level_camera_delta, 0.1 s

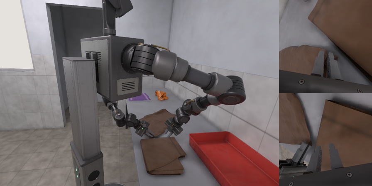R 215 547 794, -29 90 33, 59 44 -67, 19. L 117 603 868, 77 63 13, -52 72 -46, 9. Base. Camera 638, 1 30 95, 100 -4 0

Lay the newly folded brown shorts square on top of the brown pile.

R500500500 L502498502499500500507 B500500500
